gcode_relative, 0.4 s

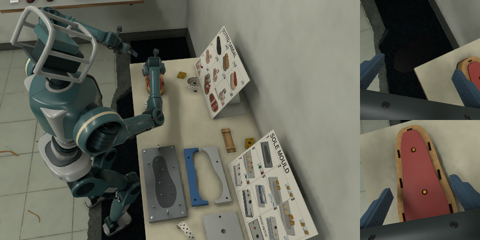R 545 151 66, 27 46 -85, 86 -51 0, 92. L 507 354 108, 53 24 -81, 40 -92 -1, 110. Base. Camera -135 -856 1251, 40 45 -80, 77 -64 2

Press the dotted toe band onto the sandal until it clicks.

T1 G91 G1 X-26.8 Y-34.7 Z41.1 A-0.2 B0.4 C-17.6 S58.4
T2 G91 G1 X0.1 Y0.0 Z0.3
